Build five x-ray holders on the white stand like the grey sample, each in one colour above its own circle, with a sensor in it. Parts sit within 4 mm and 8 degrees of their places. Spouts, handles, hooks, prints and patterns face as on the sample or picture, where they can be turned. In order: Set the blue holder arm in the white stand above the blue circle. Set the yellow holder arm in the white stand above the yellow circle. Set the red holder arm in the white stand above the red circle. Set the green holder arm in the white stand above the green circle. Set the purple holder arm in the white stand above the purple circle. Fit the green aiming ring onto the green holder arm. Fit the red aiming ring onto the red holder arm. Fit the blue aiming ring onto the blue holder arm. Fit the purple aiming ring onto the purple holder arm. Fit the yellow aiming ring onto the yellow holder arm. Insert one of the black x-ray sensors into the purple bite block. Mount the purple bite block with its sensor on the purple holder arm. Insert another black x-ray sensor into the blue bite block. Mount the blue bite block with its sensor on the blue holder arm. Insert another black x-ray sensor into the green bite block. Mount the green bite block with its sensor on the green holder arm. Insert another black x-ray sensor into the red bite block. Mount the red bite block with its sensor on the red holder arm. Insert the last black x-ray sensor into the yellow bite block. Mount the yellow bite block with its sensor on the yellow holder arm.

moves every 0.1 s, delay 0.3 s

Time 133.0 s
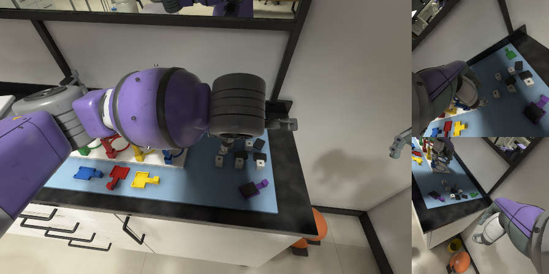C549 R598572301499600500455500589017t515525625i515569626m506544574r490540566e622516208 L514588322495600499515500401016t515475624i515431626m506456574r490460566e450550311 E506549

L538533485500490500500e546513484
L524530489499494499500e529517485
R499500500 L511520495500497499500e511516490
L503510498e503511495
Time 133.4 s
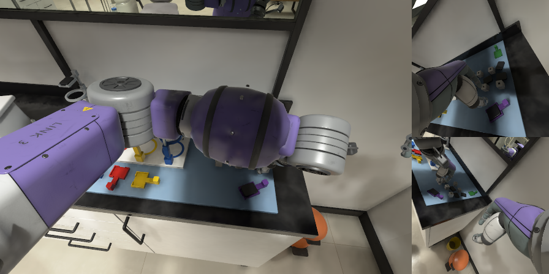C549 R599572301500600500455500589017t515525625i515569626m506544574r490540566e622516208 L535601315495600499533500406016t515475624i515431626m506456574r490460566e474551306 E506549

L500504499
hold
L500500500
L500502500t500497500i500503500
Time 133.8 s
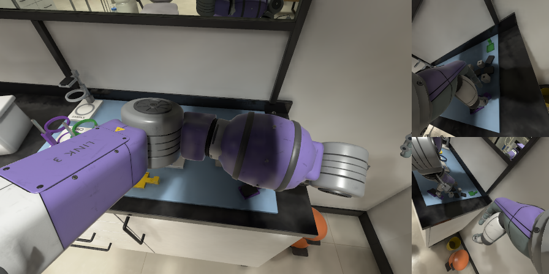C549 R599572301500600499455500589017t515525625i515569626m506544574r490540566e622516208 L540608313495600498537500407016t515475624i515431626m506456574r490460566e478555304 E506549

L500508499t500495499i500506499m500500499r500500499
L500514499t500497500i500504500m499500500r500500499
L500516499t500496500i500505500m499500500r500501500
L500513499i500504500m500500501r500500501
